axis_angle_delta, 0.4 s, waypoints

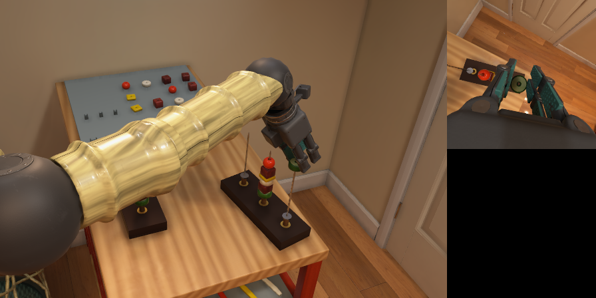R 812 -432 227, 51 7 -86, 14 -99 1, 31. Base. Camera 305 -1060 803, 37 72 -59, 90 -42 5

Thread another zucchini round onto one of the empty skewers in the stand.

position: -0.1 0.0 -4.6; rotation: -0.08 0.91 -0.42 0.1; gripper: 2.8
base: 0.0 0.0 0.0
